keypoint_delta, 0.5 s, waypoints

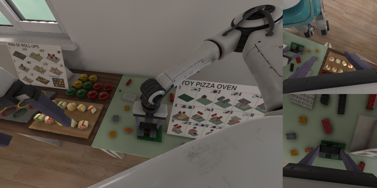R 35 475 194, 0 100 0, 99 0 -13, 89. L -271 248 85, 0 100 0, -94 0 -34, 128. Base. Head -20 50. Camera 532, 0 77 64, 100 0 0

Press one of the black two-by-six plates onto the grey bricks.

R499504501512501498487501501 L500500500 B500500500 E500500
